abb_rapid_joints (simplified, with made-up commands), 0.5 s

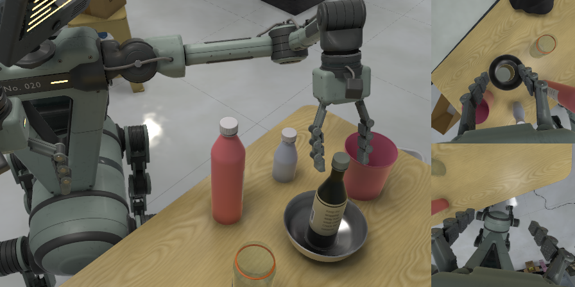R joints 135 15 -102 81 -48 98 -115, 481 10 1053, 0 0 -100, 0 -100 0, 116. L joints 25 88 13 99 91 -105 8, 462 536 995, 41 0 -91, 0 -100 0, 70. Torso joints 242. Camera 968 192 1573, -71 16 -69, 22 97 0
T_ROB_R: MoveAbsJ [134.5,15.0,-101.6,81.4,-47.9,97.8,-115.1], v10, fine, tool0;
T_ROB_R: g_MoveTo 116.0;
T_ROB_L: MoveAbsJ [25.5,88.4,13.4,98.7,90.6,-104.6,8.5], v10, fine, tool0;
T_ROB_L: g_MoveTo 69.9;
Set_torso [242.3];

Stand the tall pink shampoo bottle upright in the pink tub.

T_ROB_R: MoveAbsJ [134.5,15.0,-101.6,81.3,-47.9,97.8,-115.2], v10, fine, tool0;
T_ROB_L: MoveAbsJ [24.5,100.0,14.3,98.8,102.4,-102.6,11.3], v150, fine, tool0;
T_ROB_L: g_MoveTo 69.3;
